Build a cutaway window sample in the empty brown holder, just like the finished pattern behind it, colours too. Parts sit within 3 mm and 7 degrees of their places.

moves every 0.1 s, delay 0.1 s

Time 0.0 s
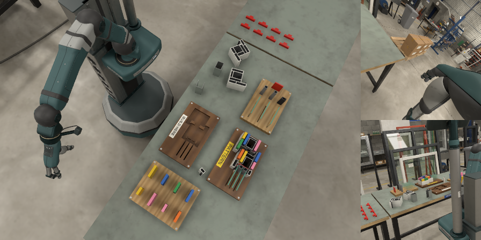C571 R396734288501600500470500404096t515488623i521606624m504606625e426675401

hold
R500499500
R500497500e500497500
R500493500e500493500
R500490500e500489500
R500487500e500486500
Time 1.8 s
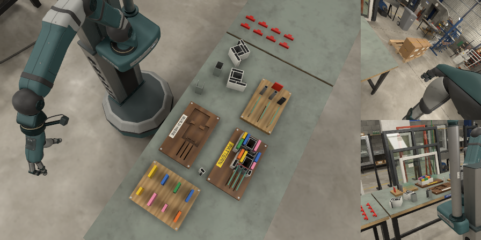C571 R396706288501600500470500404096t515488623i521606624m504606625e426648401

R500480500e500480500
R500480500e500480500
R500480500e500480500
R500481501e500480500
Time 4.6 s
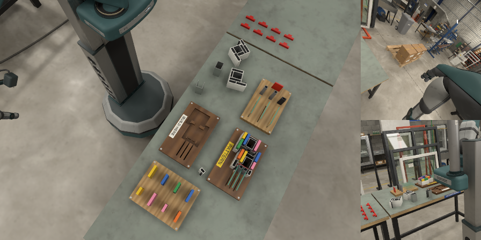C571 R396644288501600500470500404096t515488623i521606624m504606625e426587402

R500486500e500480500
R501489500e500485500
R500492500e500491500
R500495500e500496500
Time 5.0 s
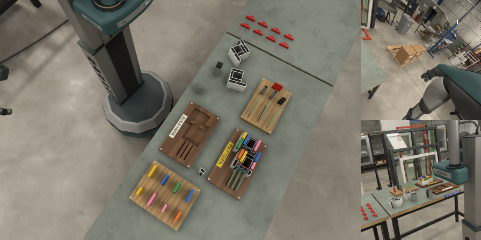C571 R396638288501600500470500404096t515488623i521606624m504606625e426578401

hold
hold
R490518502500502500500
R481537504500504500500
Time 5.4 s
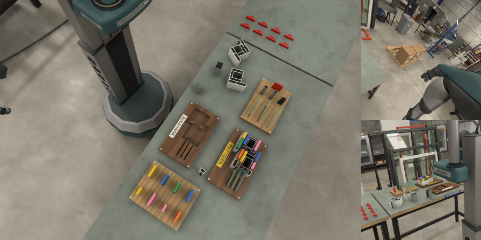C571 R396637288501600500470500404096t515488623i521606624m504606625e426577401

R478544506500504500500
R478543509500504500500
R479542512500504500500
R480542514500504501500
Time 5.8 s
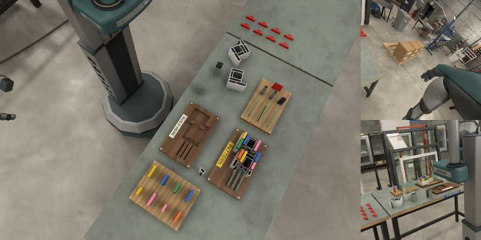C571 R387654291501600500465500406096t515488623i521606624m504606625e423579399

R480541516500504501500
R481541518500504500500
R482541521500505500500
R483540523500504500500
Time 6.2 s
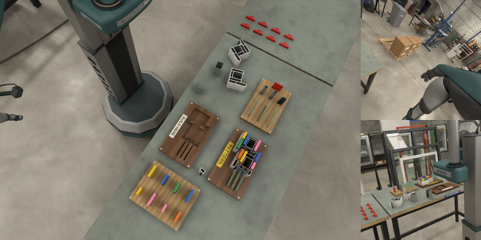C571 R378675298501600500458500409096t515488623i521606624m504606625e418581397

R485539525500504501500
R486539527500504500500
R488537529500505500500
R489536531500505500500
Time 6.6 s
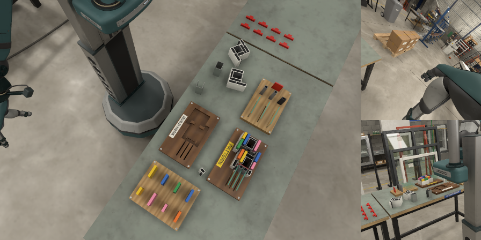C571 R373691308500600500453500412096t515488623i521606624m504606625e415583396

R491535533500504501500
R493534535500504501500
R495533536500505500500
R497532538500505500500
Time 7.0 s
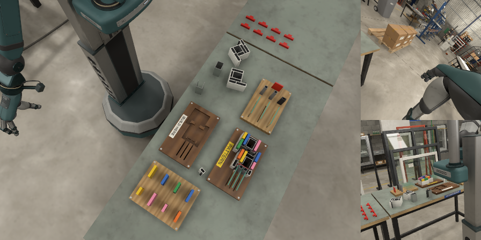C571 R369706322500600499447499415096t515488623i521606624m504606625e410585396

R498529539500505500500
R501527541501505500500
R503525542501505500500
R504522539500504500500
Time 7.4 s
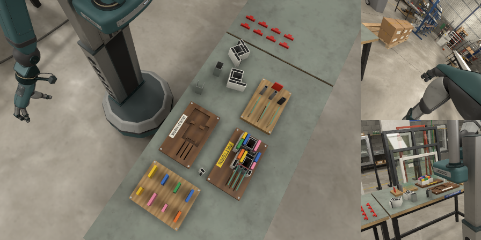C571 R370721341500600499440500420096t515488623i521606624m504606625e404588395

R503514525
R500504509500501500500
hold
hold
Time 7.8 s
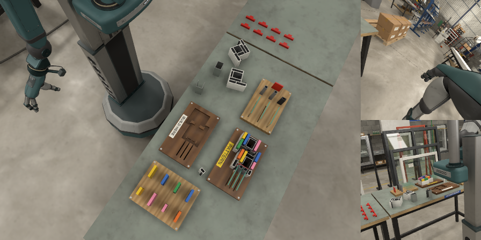C571 R371726350500600499437499422096t515488623i521606624m504606625e402589395

hold
R500500500
B500500501
R500500500 B501500506
B502500513
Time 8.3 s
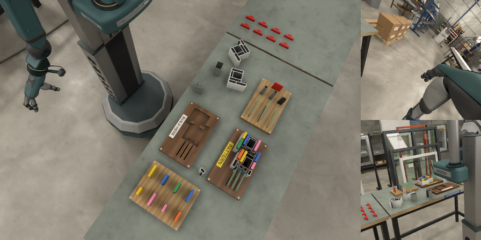C571 R371726350500600499437499422096t515488623i521606624m504606625e402589395

B503500519
B504500525
B505500532
R501500500 B505500538
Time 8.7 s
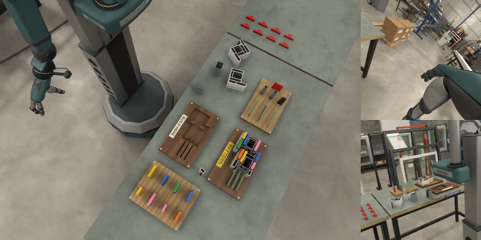C571 R380726345500600499444499417096t515488623i521606624m504606625e408589392

B506500543
B507500549
B508500554
B509500559
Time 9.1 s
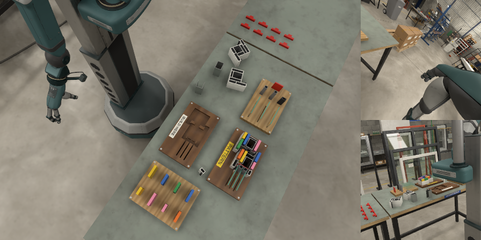C571 R398726338500600499456499410096t515488623i521606624m504606625e419589389

B510501563
B511501568
B511501571
R501500500500499500500 B511501574
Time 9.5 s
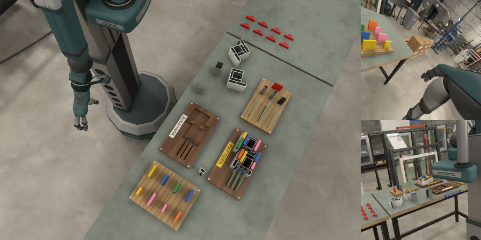C571 R422726333500600499473499404096t515488623i521606624m504606625e430589386

B511501577
B512501579
R500499500500500500500 B513501581
B513501583
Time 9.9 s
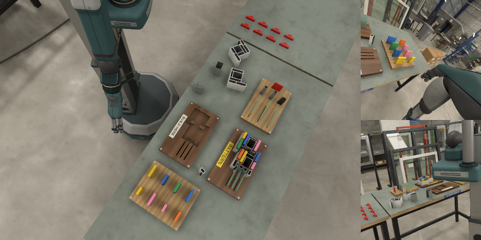C571 R453726332500600499497499400096t515488623i521606624m504606625e449589387

R501500500 B513501584
B512501584
B512501584
B513501583
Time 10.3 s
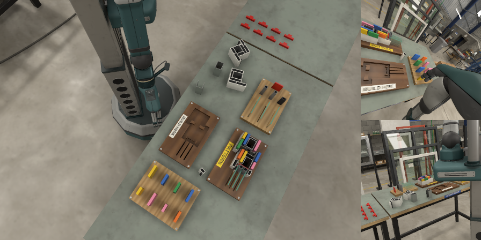C571 R487726340500600499523499403096t515488623i521606624m504606625e468589392

B513501582
B512501581
B511501578
B511501575
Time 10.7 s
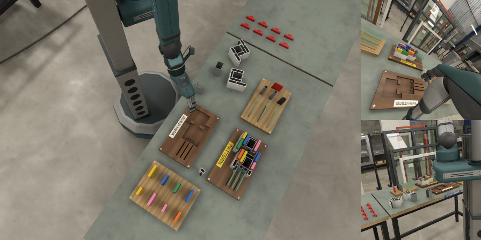C571 R517726356500600499546499411096t515488623i521606624m504606625e486589402

B511501573
B511501570
R500500500 B510501565
B509501560
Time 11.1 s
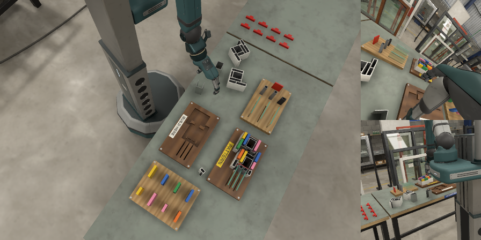C571 R539726376500600500565499424096t515488623i521606624m504606625e499589414

B509501556
B508501552
B507501546
B506501540
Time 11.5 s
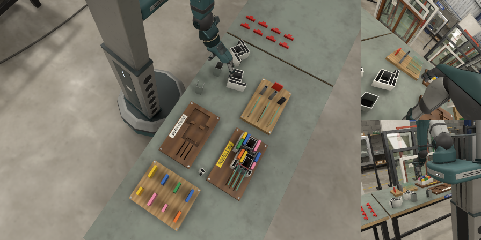C571 R552726394500600500577499436096t515488623i521606624m504606625e507589425

B505501534
B504501529
R500500500 B503501523
B502501516
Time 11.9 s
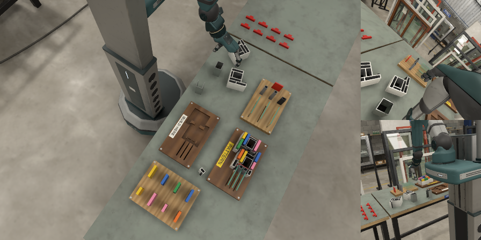C571 R558726406500600500583499444096t515488623i521606624m504606625e511589433

R499500499 B501500510
hold
hold
R501498499500499501500
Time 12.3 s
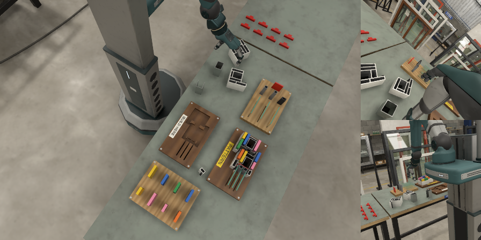C571 R560726408500600499584499446096t515488623i521606624m504606625e512589435

R505491494498494506500
R511484489497488511500
R514485485496483515500
R517490482496480516500
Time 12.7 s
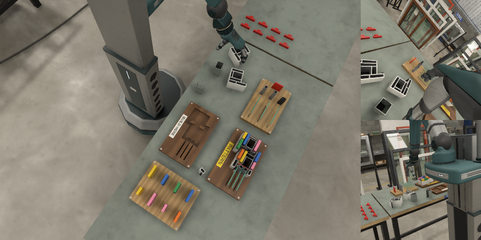C571 R563721404486599494591510460096t515488623i521606624m504606625e509587436

R518494481497479517500
R517494481498478517500
R516494481499477516500
R516494481499477515500
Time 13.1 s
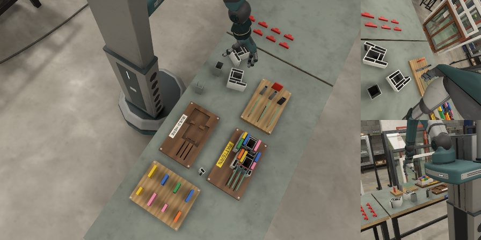C571 R569718396468593484594531487096t515488623i521606624m504606625e512589434

R516494481500477514500
R516494481502477514500
R516495481503476513500
R515495481503476512500
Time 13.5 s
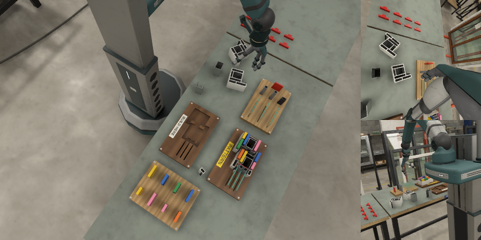C571 R576715386455584470582552525096t515488623i521606624m504606625e520599429

R515494480504476512500
R514494482505477511500
R508497489504486506500
R502499496501496502500
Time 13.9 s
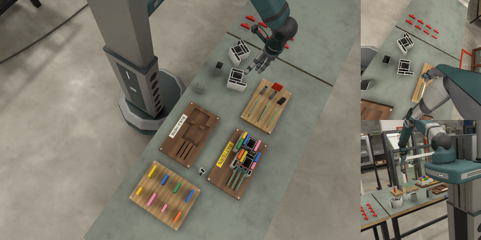C571 R582713379454580462562560550096t515488623i521606624m504606625e525609425

hold
hold
R500501500500500500500
Rt511509503i502508497m500503500
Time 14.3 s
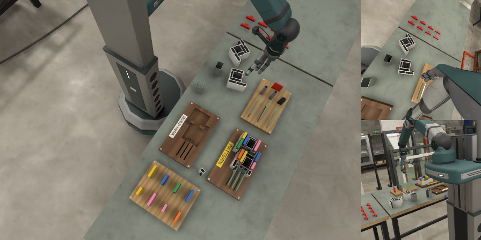C571 R581712378454580462561560551096t515488623i521606624m504606625e526610424

Rt541534500i506522488m500517496
Rt556567483i509529481m501533488
Rt542583464i511531474m501542477
Rt517565466m501533476
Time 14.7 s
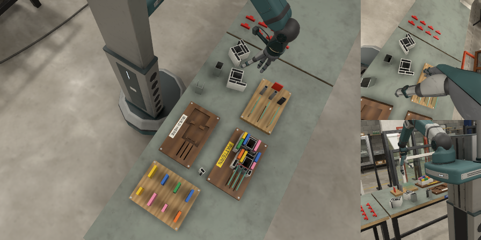C571 R581713378454580461561560551073t572548611i530633608m505640614e526610424

Rt498537478i504513486
Rt494516490i501506492m501506493
Rt495507496
R499503501t497504498
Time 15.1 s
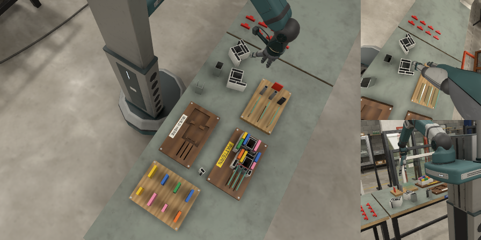C571 R581713378454580462561560551050t570586587i534645594m506657597e526610424

R491519503
R483537505
R479545506
R479546507
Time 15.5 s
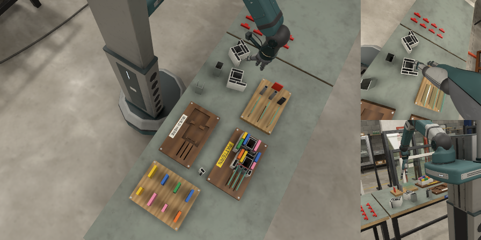C571 R577724380454580462561560551049t569588587i534646593m506657597e526612423

R480544507
R482540507
R486534505
R490527503
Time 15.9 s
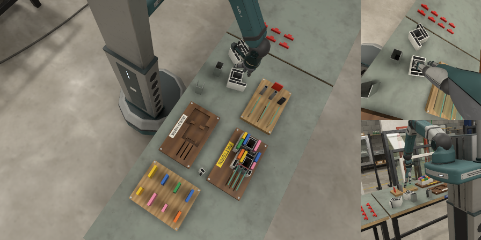C571 R568742383453580462561560551049t569588587i534646593m506657597e528617420

R496521502
R499518501
R500514500
R500510500
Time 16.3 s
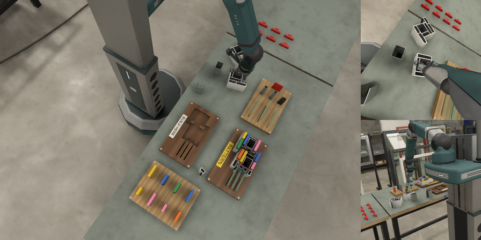C571 R567752383453580462561560551049t569588587i534646593m506657597e530623419

R500506500
hold
hold
hold
R494500507500512500500
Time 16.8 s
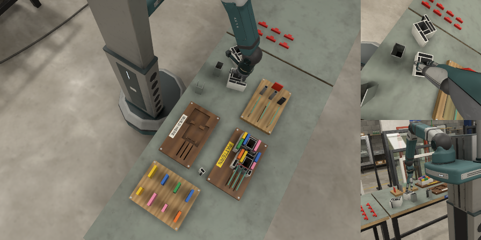C571 R567754383454580462561560551049t569588587i534646593m506657597e531626418

R489500515500524500500
R488499518500529500500
R490499518500529500500
R492500517500529500500
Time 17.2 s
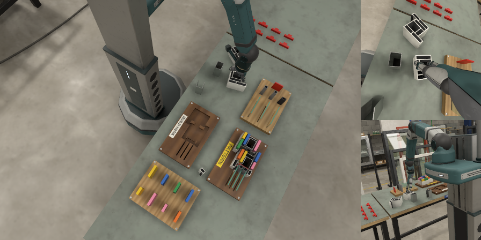C571 R563754389445580477573560531049t569588587i534646593m506657597e530623419

R492501516500529500500
R494500516500528500500
R496500517500528500500i500501499m500499501
R498500517500529500500
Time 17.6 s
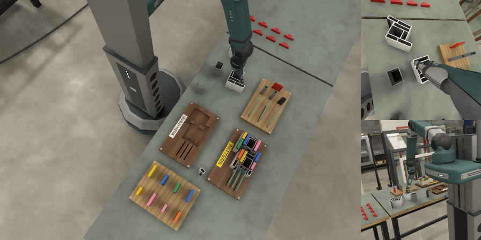C571 R559754398440580505580560493049t569588587i534645594m505658597e529619421

R500500517500529500500
R502500517500529500500m500499501
R503500517500529500500
R506500517500528500500m501499502
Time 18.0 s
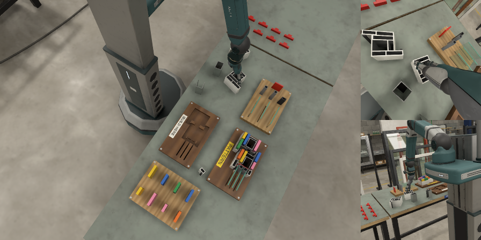C571 R560754407449580531569560459048t569588587i534646593m505657597e530617423

R507500516500528500500
R509499514500529500500
R510500514500529500500
R512500513500529500500m501498502
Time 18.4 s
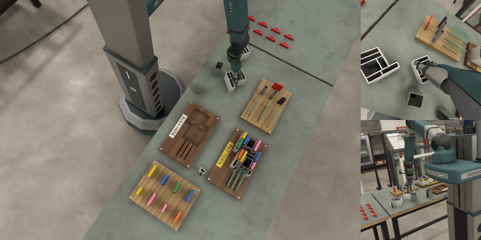C571 R563754413464580548549560436049t569588587i535646594m505658597e531616426

R514500511500529500500
R515500509500528500500
R513500507500524500500
R500500502500505500500
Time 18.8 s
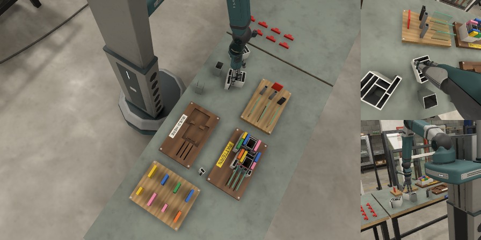C571 R571754419490580559513560421048t569588587i535646593m506656598e533616430

R488498498500486500500
R489488498500486500500
R496478499500494500500m500501499
R500475498499496498500m499501499
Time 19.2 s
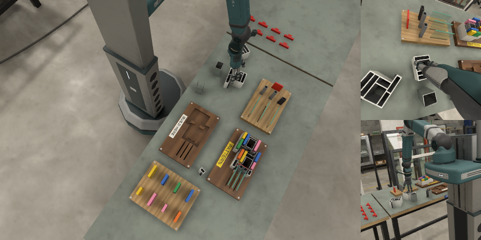C571 R568752419485580558521560423048t569588587i534646593m506656599e531613429

R502478495498494496500
R506488489494487491500
R509499484490481486500
R510505482487478485500
